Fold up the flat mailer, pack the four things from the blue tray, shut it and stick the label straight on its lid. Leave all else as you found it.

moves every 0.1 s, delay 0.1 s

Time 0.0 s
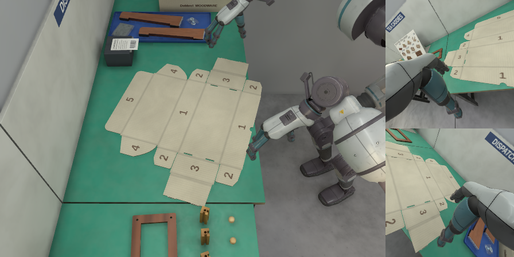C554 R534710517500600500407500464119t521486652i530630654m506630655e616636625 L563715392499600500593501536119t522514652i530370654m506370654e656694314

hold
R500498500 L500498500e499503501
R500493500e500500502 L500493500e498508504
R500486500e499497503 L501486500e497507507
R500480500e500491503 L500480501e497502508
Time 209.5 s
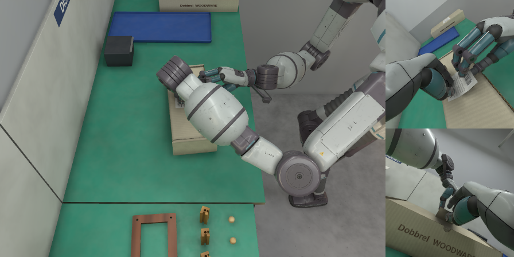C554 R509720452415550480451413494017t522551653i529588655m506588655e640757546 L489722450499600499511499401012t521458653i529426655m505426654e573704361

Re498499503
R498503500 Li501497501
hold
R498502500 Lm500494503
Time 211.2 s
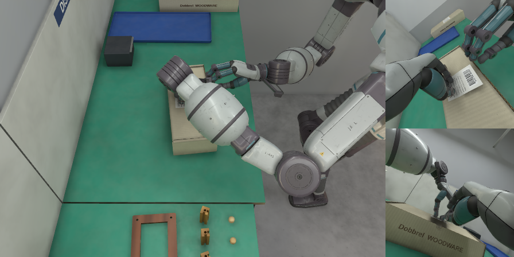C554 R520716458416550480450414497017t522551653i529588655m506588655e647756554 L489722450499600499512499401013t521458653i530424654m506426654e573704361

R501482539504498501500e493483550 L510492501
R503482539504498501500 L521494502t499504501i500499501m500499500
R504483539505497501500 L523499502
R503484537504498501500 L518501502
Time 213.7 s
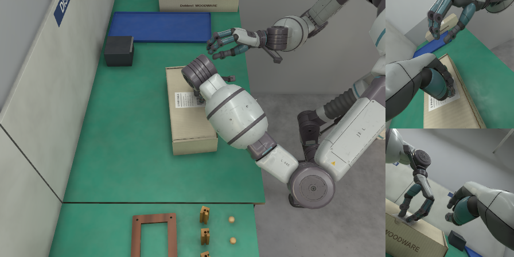C554 R521705486416550480452413486017t522551653i529588655m506588655e644742588 L508723453500600499511499401012t521458653i530426655m506426654e582707353

Lm500499501
R501499500
Lt500501500
hold
Lm500498501
hold
Rt499488501i500491500m500491500 L500503500t500503500i500498500m500496501
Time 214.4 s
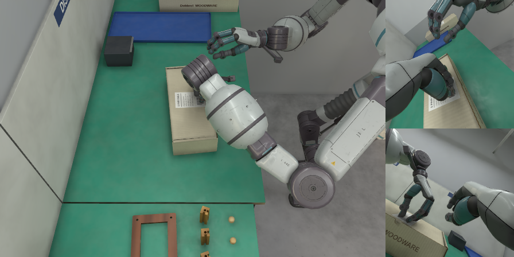C554 R521704486416550480452413486017t522551653i529588655m506588655e644742588 L508723453500600499511499401012t521458653i530426655m506426654e582707353

Rt499482500i500495500m500495499 L500496500t500507501i500494500m500492501
Rt499480500i501500500m500500499 L500487500t500511501i500489500m500487501
Rt500484500i500508500m500508500 L500480500t500511500i500488500m500488500
Rt500487500i500510500m500510500 L500478499t500510500i500489500m500490500
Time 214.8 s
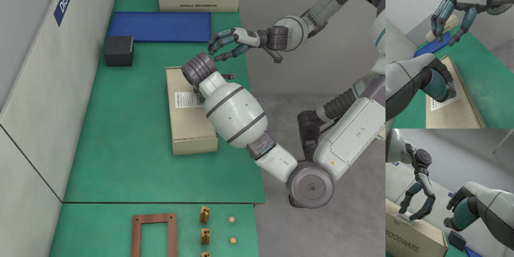C554 R521704486416550480452413486031t521533653i530585655m506585654e644742588 L508719452500600499512499401029t521466654i530418654m506416655e581706353

Rt500488500i500511500m500511500 L500481490t500510499i500490500m500492499
Rt500488500i500511500m500511500 L500485479t500510500i500490500m500491500
Rt500488500i500511500m500511500 L501488468t500511500i500490500m500490500
Rt500491500i500509500m500509500 L502490461t500511500i500489500m500489500
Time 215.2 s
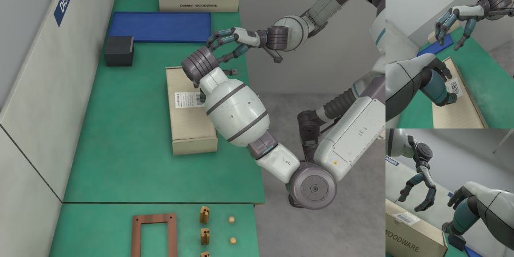C554 R521704486416550480452413486060t521518653i530598655m505598654e644742588 L508712446500600499511499401053t521478653i530405655m506405654e580702351

L502492459t500509500i500491500m500491500
L502492459t500506500i500495500
L501491459m500498500
L501491459
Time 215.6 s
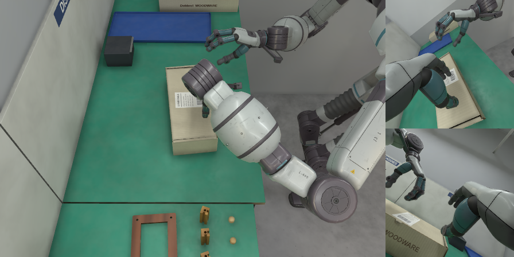C554 R521704486416550480452413486074t521511653i530605655m505605654e644742588 L509708429500600499511499401073t521489653i530395655m506395655e588698340

L502491459
L502491459
L501491459
L501491461
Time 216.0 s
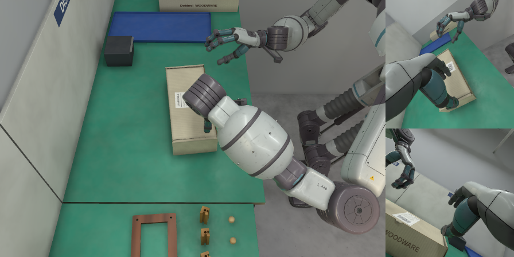C554 R521704486416550480452413486074t521511653i530605655m505605654e644742588 L510703410500600499511499401074t521489653i530395655m506395655e596692331

L501495475
L501499491
hold
hold
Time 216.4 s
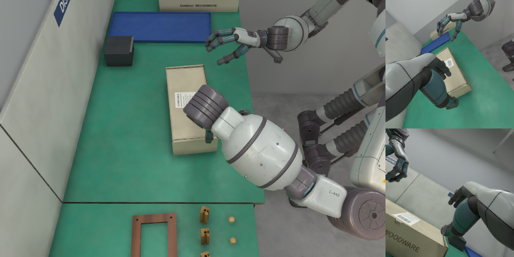C554 R521704486416550480452413486074t521511653i530605655m505605654e644742588 L511702401500600499511499401074t521489653i530395655m506395655e600689327

hold
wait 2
R501500500
hold
hold
